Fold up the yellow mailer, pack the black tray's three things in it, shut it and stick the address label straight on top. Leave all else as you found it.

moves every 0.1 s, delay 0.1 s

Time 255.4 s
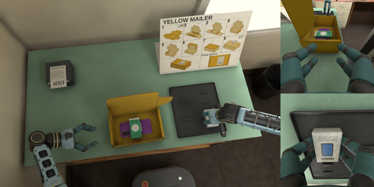C571 R590769311498599514401500488050t519467631i519533631m481533631r481467631e652681270 L452750287590540515516500401044t519530631i519470631m481470631r481530631e444706218

hold
Rt500516496i500474493m500474493r500525493
Ri500475493m500475493r500524493
hold
Rt500515497i500476494m500476494r500523494
hold
R500497499
R500487499
R500474499
R497462498
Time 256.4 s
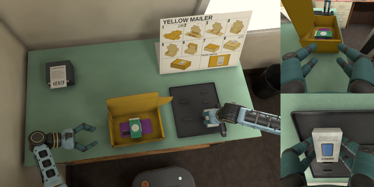C571 R590766311498599514401500488049t519468631i519533631m481533631r481468631e653680270 L452750287590540515516500401044t519530631i519470631m481470631r481530631e444706218

R491455497e504484504
R476455493e495488511
R461460489500499499500
R446470486t500514497
R439479484
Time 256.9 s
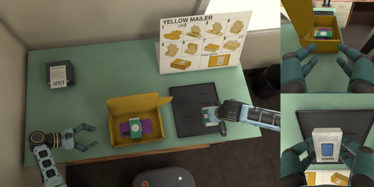C571 R582750309498599514401500487049t519468631i519533631m481533631r481468631e652676272 L453750287590540515516500401044t519530631i519470631m481470631r481530631e444706218

R435488482500498500500
R434494481
R434497481
R434499482500499501500e440513520
R433499485500499501500e438510516
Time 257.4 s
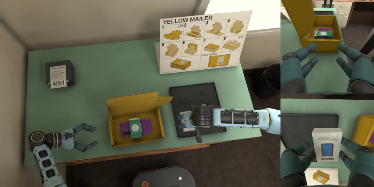C571 R555746302499599514401501486049t519468630i519533631m481533631r481468631e633682283 L452750287590540515516500401044t519530631i519470631m481470631r481530631e444706218

R432499488e435508512
R432499492e433506507
R432500495
R432501499
R432502501
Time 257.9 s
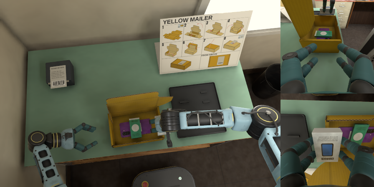C571 R523747299499599513401501485049t519468630i519533631m481533631r481468631e600686288 L452750287590540515516500401044t519530631i519470631m481470631r481530631e444706218

R433503502
R437506503
R455518502
R475530501
R491536501
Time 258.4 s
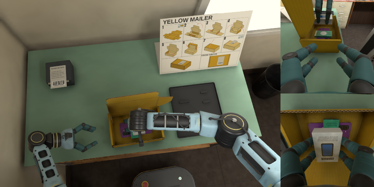C571 R500751300499599513401501485049t519468630i519533631m481533631r481468631e578685282 L452750287590540515516500401044t519530631i519470631m481470631r481530631e444706218

R499534501
R501528500
R502522500
R502513500
hold
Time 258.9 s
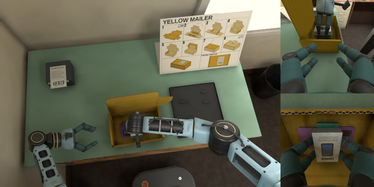C571 R499763300498599514401500485049t519468630i519533631m481533631r481468631e572689276 L452750287590540515516500401044t519530631i519470631m481470631r481530631e444706218

hold
R502500499
hold
hold
Rt500507499i500487498m500487498r500512498 Lt500509500i500491500m500491500r500509500
R501498500t501500500i500500501m500501500r500501500
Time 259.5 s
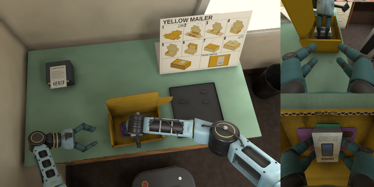C571 R499764300498599514401500485049t519468630i519533631m481533631r481468631e573690276 L452750287590540515516500401044t519530631i519470631m481470631r481531631e444706218

R501496500t500498500i500502500m500502500r500498500
R501493499t500496500i500504500m500504500r500496500
R501487499t499494500i500506499m500506500r500493500 Lr500501500
R502479499t500494501
R504467498499501500500t500497501i500503500m500503500r500496500e507487512
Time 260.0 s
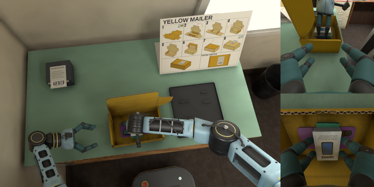C571 R499761300498599514401500485060t519462631i519538631m481538631r481462631e574689277 L452750287590540515516500401061t519539631i519461631m481461631r481539631e444706218

R507458498498504500500t500499500e511485515
R515463495495510501500e518489516
R524474493492516502500
R531486492489520502500
R533491492488522502500
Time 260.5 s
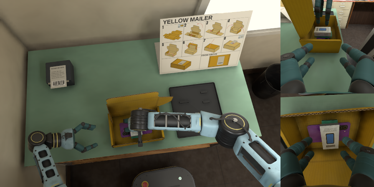C571 R504748298497600509400497497064t519460631i519540631m481540631r481460631e583686283 L452750287590540515516500401061t519539631i519461631m481461631r481539631e444706218

R534495492488522502500
R533496491488522502500
R534497492489522502500
R534497492489522503500
R534497493489522503500
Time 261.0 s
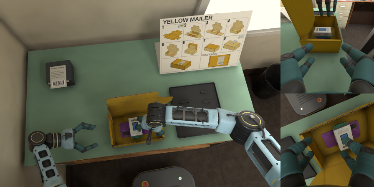C571 R517746295494600494404496528064t519460631i519540631m481540631r481460631e598691285 L452750287590540515516500401061t519539631i519461631m481461631r481539631e444706218

R534498494488523503500
R534498495488523503500
R534498497489522503500
R534497499490522503500
R535497501490522504500
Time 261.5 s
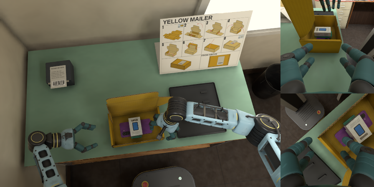C571 R530745293485597482419498558064t519460631i519540631m481540631r481460631e614695281 L452750287590540515516500401061t519539631i519461631m481461631r481539631e444706218

R536497505491522505500
R537498510492522506500
R536498514493522508500
R533498517493522509500
R526498519494522509500e532496485
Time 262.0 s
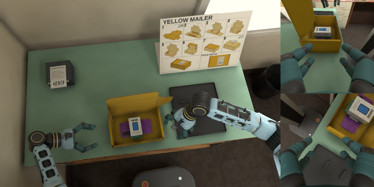C571 R543744296471593478439500579064t519460631i519540631m481540631r481460631e629696276 L452750287590540515516500401061t519539631i519461631m481461631r481539631e444706218

R518498520495522510500
R509498520496522509500
R502498521497523509500
R498498523497523509500
R496498527498522510500 L502500499
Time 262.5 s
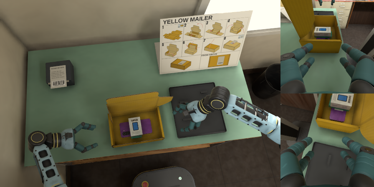C571 R549743305451586485470500595064t519460631i519540631m481540631r481460631e639696270 L452750287590540515516500401061t519539631i519461631m481461631r481539631e444706218

R496498535498519512500 L510505502500500498500
R496498546499515513500 L519511505501501496500
R502498556499508514500 L529515507501501493500
R506498563500502514500 L534515507501501492500
R505497559500498514500 L533513505501500493500
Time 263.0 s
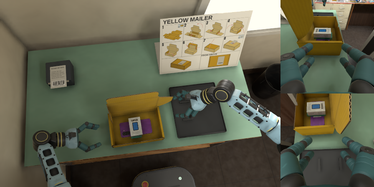C571 R548742323435576494492501600064t519460631i519540631m481540631r481460631e635697271 L459754289592535514515500401061t519539631i519461631m481461631r481539631e448708221

R498497548500497513500 L529511503501500495500
R484498528500497510500 L519511501501500497500
R471498511500498507500 L511511500
R466499501 L505511500
R468499497 L502510499
